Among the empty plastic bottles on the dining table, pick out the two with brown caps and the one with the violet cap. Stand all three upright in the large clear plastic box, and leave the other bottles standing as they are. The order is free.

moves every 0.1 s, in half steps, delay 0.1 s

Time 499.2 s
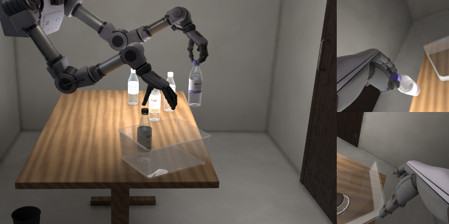C519 R494631657500600500599500488096t515488623i526605624m505606625r484606622l460602603e401617681 L536608760500600500419500559024t515475624i522437626m505435625r488458556l472461551e443590772

B481445480
B479441479
B478438478
B478439478
B480443479
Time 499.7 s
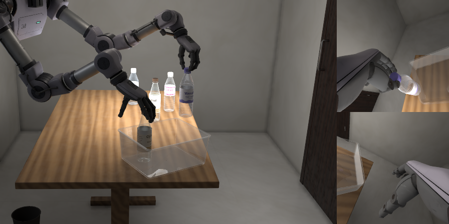C519 R473631618500600500598500481096t515488623i526605624m505606625r484606622l460602603e382617649 L523608718500600500424500565024t515475624i522437626m505435625r488458556l472461551e432590737

B482448481
B484455484
B487465488
B492476491
B496487495
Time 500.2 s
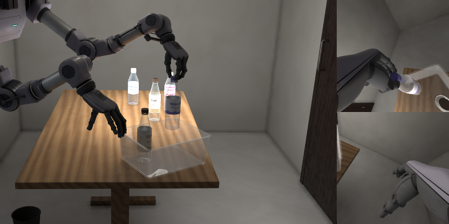C519 R453631585500600500597500474096t515488623i526605624m505606625r484606622l460602603e364617622 L508608681500600500428500569024t515475624i522437626m505435625r488458556l472461551e419590707

hold
hold
hold
hold
hold
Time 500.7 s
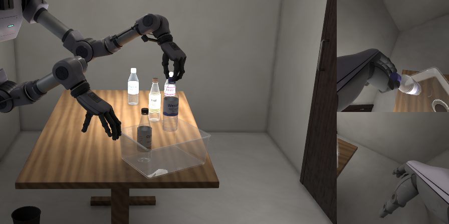C519 R450631582500600500596500473096t515488623i526605624m505606625r484606622l460602603e362617619 L507608677500600500429500570024t515475624i522437626m505435625r488458556l472461551e418590704

hold
hold
hold
hold
hold
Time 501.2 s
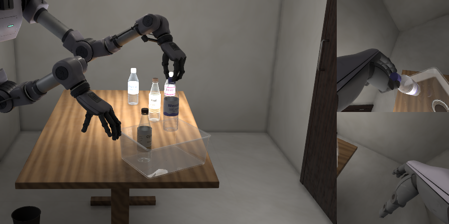C519 R450631581500600500596500473096t515488623i526605624m505606625r484606622l460602603e362617619 L507608677500600500429500570024t515475624i522437626m505435625r488458556l472461551e418590703

hold
hold
hold
hold
hold
